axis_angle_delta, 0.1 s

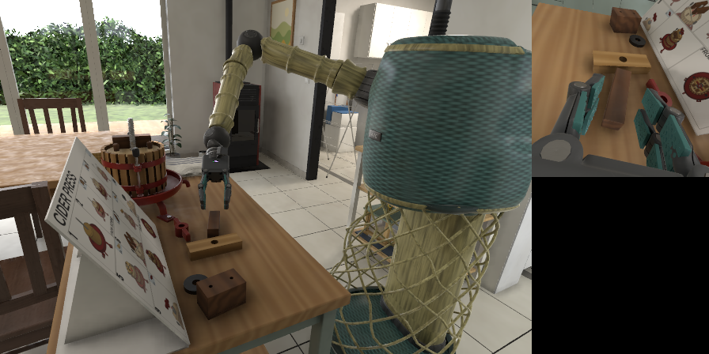R 694 5 872, 14 82 -56, 99 -16 0, 52. Camera 784 795 1239, -27 -90 -35, -96 27 4

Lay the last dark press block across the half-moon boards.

position: 0.1 0.4 -1.2; rotation: 0.00 0.16 -0.99 0.9; gripper: 5.3
